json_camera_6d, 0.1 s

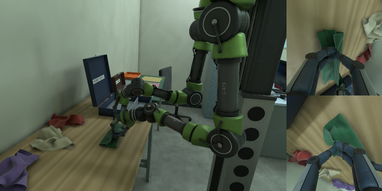R -159 120 1063, -35 89 29, 71 45 -54, 0, tips 0 -1 145, 12 9 146, -12 9 146. L -148 197 926, -59 71 38, -78 -62 -6, 0, tips 0 6 145, 12 -5 146, -12 -3 147. Base. Camera 1356, 5 -95 -31
{"right": {"position": [-0.159, 0.120, 1.063], "rotation": [0.612, -0.023, 0.790, 0.710, 0.455, -0.537], "gripper": 0.000, "thumb": [0.000, -0.001, 0.145], "index": [0.012, 0.009, 0.146], "middle": [-0.012, 0.009, 0.146]}, "left": {"position": [-0.148, 0.197, 0.926], "rotation": [-0.192, 0.331, -0.924, -0.782, -0.620, -0.060], "gripper": 0.000, "thumb": [0.000, 0.006, 0.145], "index": [0.012, -0.005, 0.146], "middle": [-0.012, -0.003, 0.147]}, "base": [0.000, 0.000, 0.000]}

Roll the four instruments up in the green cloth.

{"right": {"position": [-0.139, 0.127, 1.063], "rotation": [0.564, 0.011, 0.826, 0.706, 0.512, -0.489], "gripper": 0.000, "thumb": [0.000, 0.027, 0.125], "index": [0.012, -0.014, 0.134], "middle": [-0.012, -0.015, 0.134]}, "left": {"position": [-0.147, 0.198, 0.927], "rotation": [-0.192, 0.330, -0.924, -0.782, -0.621, -0.059], "gripper": 0.000, "thumb": [0.000, -0.015, 0.133], "index": [0.012, 0.011, 0.138], "middle": [-0.012, 0.015, 0.138]}, "base": [0.000, 0.000, 0.000]}
